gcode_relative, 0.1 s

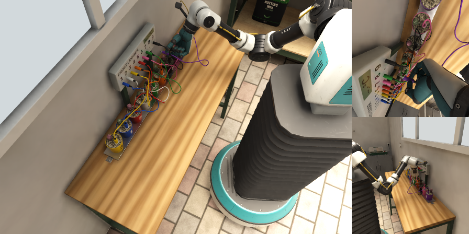R 558 -229 198, 69 68 -24, -11 -24 -97, 0, tips 18 35 106, 19 56 108, 7 45 62, -10 43 56, -22 42 50. Base. Camera 469 579 1064, 3 -51 -86, -100 -5 -1

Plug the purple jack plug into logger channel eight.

G91 G1 X2.7 Y-1.3 Z-0.2 A0.0 B0.0 C0.0 S0.0
